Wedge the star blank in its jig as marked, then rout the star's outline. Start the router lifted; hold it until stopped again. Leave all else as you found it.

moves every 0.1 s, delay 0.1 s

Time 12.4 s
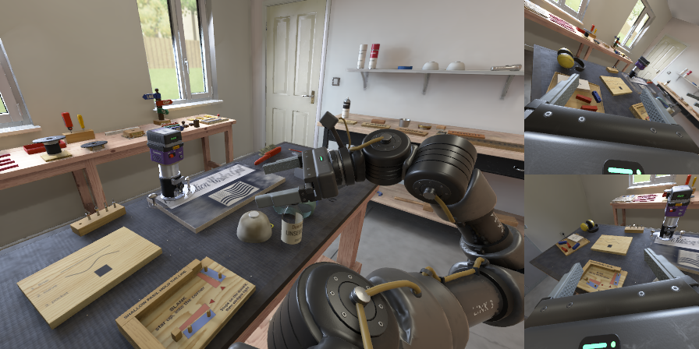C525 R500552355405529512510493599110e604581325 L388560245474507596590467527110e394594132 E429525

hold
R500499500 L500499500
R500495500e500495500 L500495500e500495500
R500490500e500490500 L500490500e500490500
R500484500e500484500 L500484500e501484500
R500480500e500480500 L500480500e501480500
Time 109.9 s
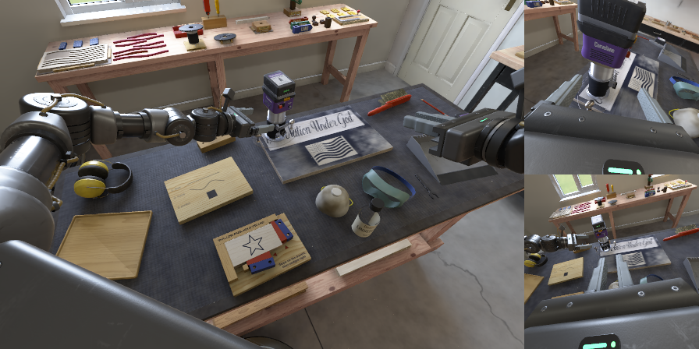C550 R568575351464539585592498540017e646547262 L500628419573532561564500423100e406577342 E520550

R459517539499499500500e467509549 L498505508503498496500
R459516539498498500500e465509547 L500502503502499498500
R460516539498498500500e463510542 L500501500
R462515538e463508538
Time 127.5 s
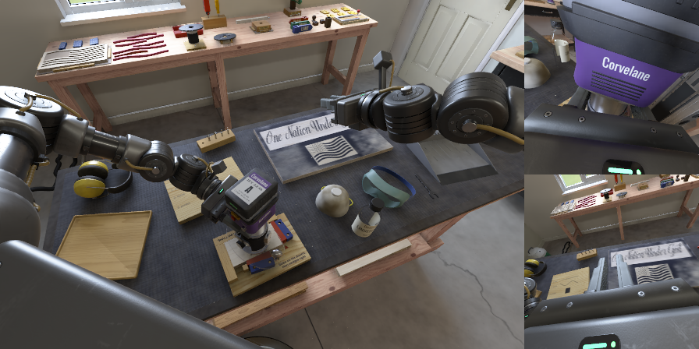C550 R540585380460542581590501544017e622553289 L499632322582525448447499415061e395570338 E520550

L496499504
L496499504500499500500
L495499504
L495499505
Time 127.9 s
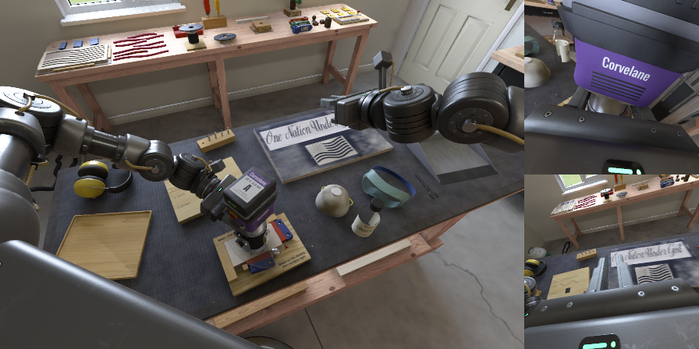C550 R540585380460542581590501544017e622553289 L498632323582525448447499415061e394570338 E520550

L495499505
L496499505
L496499504
L496499505
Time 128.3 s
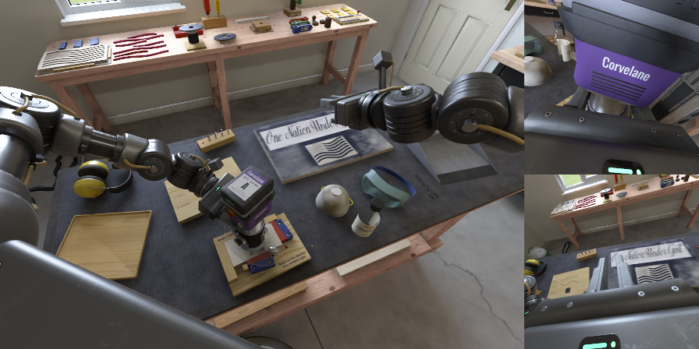C550 R540585380460542581590501544017e622553289 L497632324582525448447499415061e393569337 E520550

L496499505
L496499505
L496499504
L496499504
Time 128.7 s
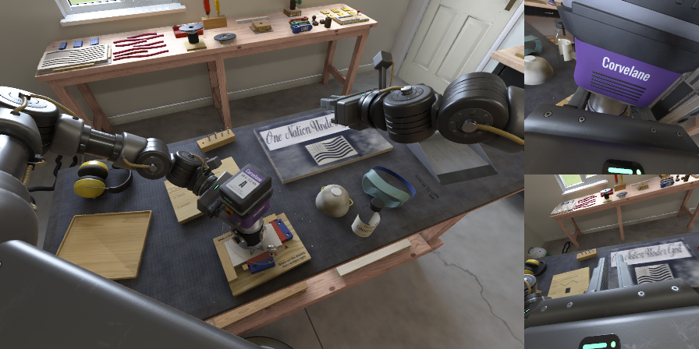C550 R540585380460542581590501544017e622553289 L496632325582525448447499415061e393569337 E520550

L496499504
hold
hold
hold
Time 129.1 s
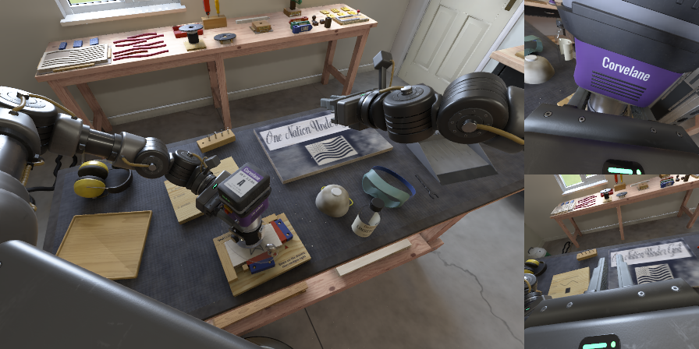C550 R540585380460542581590501544017e622553289 L496632326582525448447499415061e393569337 E520550

hold
hold
L499499499
L500499497
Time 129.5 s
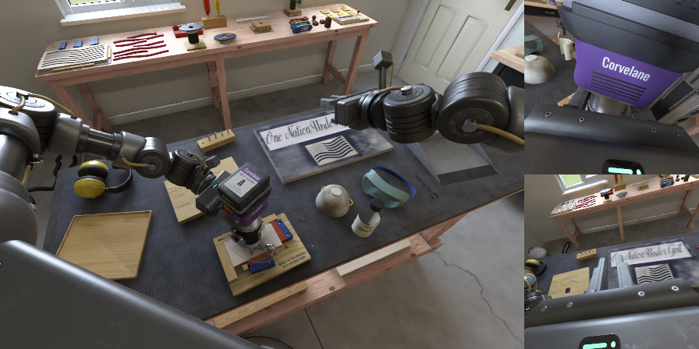C550 R540585380460542581590501544017e622553289 L496632326582525449447499415061e393569337 E520550

L500499496
L500498495
L500498494
L500498493
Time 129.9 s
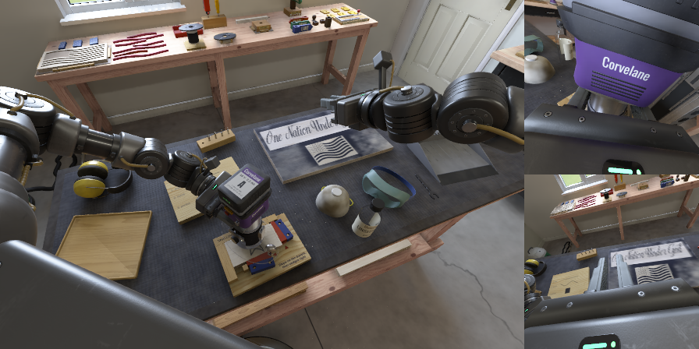C550 R540586380460542581590501544017e622553289 L496632325582525449447499415061e392569336 E520550

L500498493
L500498493
L499498493
L499498493
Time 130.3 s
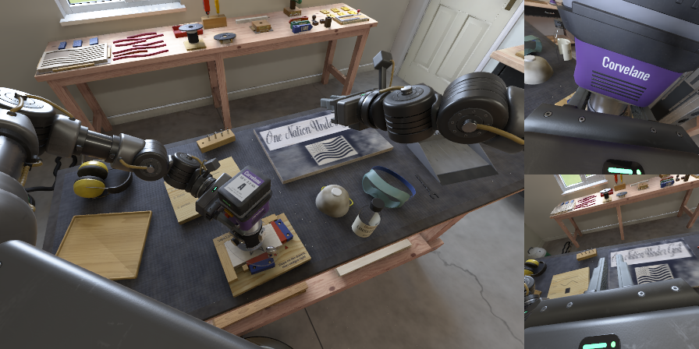C550 R540586380460542581590501544017e622553289 L496632323582525449447499415061e392569336 E520550

L499498493
L500498493
L500498493
L500498493
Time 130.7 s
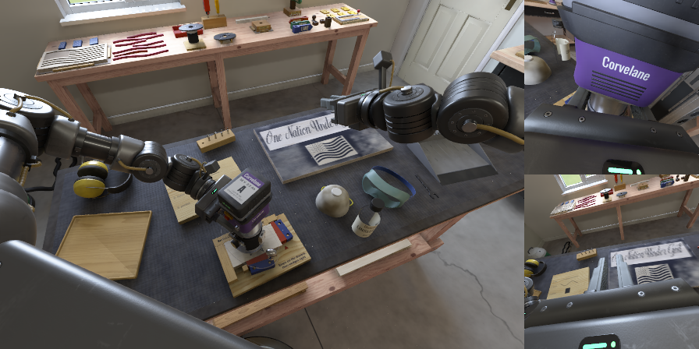C550 R540586380460542581590501544017e622553289 L496632322582525449447499415061e392569336 E520550

L500498493
L499498494
L499498495
hold
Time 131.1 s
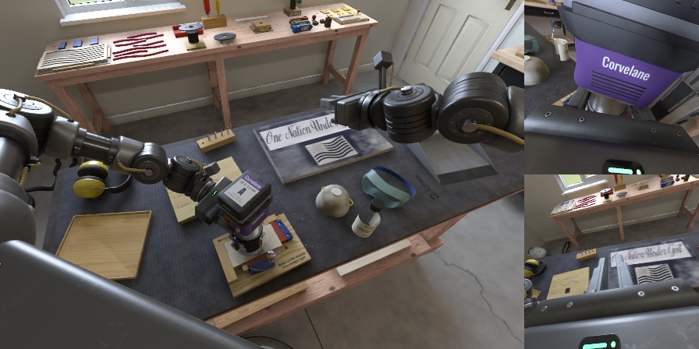C550 R540586380460542581590501544017e622553289 L496632320582525449447499415061e391569336 E520550

hold
hold
L498498498
L497498497
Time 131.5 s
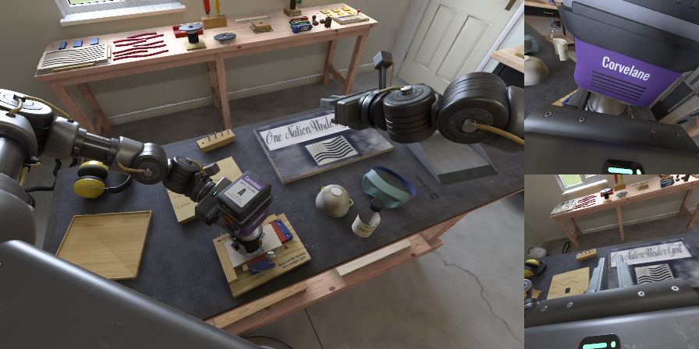C550 R540586380460542581590501544017e622553289 L496632320582525449447499415061e391569336 E520550

L495498497
L495498497
L494498497
L494498497
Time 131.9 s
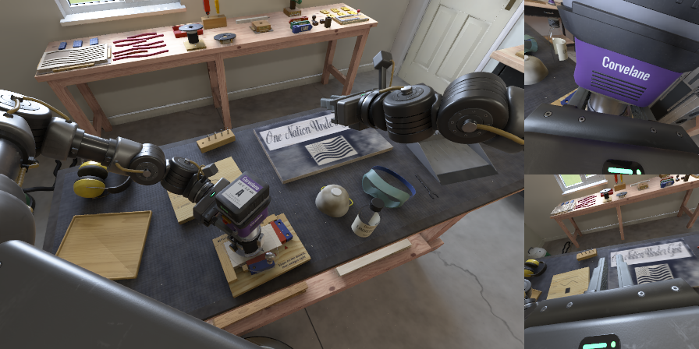C550 R539586380460542581590501544017e622553289 L495632320582525449447499415061e390569335 E520550

L494498497
L495498497
L495498497
L494498497
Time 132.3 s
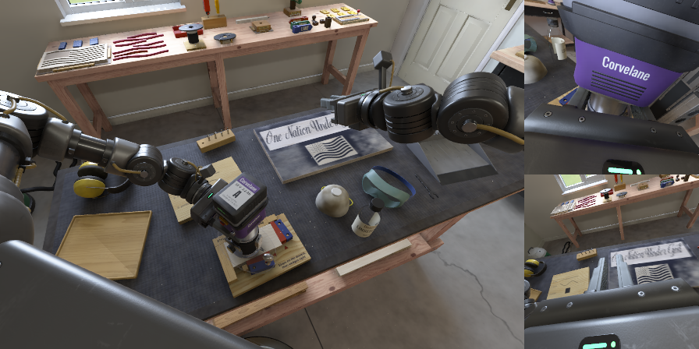C550 R540586380460542581590501544017e622553289 L493632319582525449447499415061e389569334 E520550

L494498497
L494498497
L495498498
L495498498
